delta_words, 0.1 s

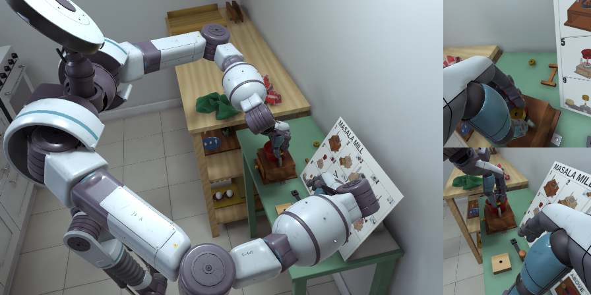R 177 920 826, -53 82 20, 36 0 93, 119, tips 21 -14 152, 30 130 154, 6 130 154. L 122 961 1129, 0 100 1, -49 0 -87, 18, tips 22 -39 153, 33 -79 154, 9 -77 155. Base. Camera 1111, -7 63 77, 99 11 0

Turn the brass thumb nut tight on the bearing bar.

R right 0t500500500i500500500m500500500 L right 1 away 1 cw 21 close 16t501485495i499506498m500508497 B500500500
